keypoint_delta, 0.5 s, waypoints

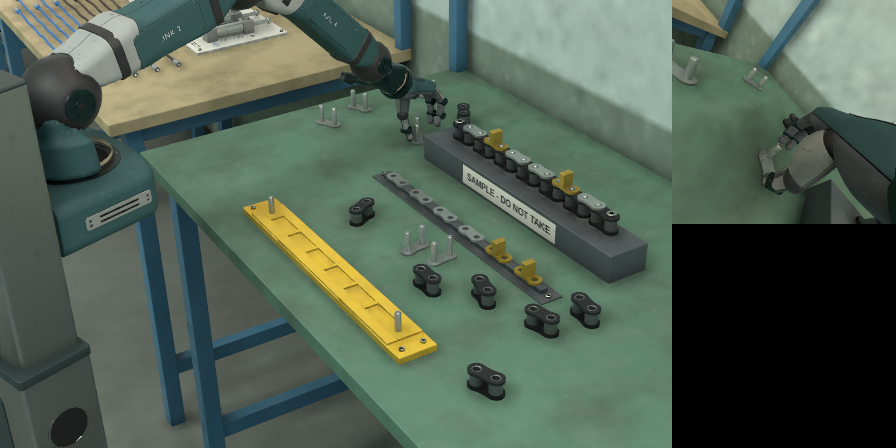R 123 925 1970, 12 99 11, 72 -17 68, 50, tips 15 14 124, 21 79 125, 4 79 125. Base. Camera 950, -2 50 87, 100 5 0

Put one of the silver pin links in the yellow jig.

R531499502496501499505500502t500500500i500500500m500500500 B500500500
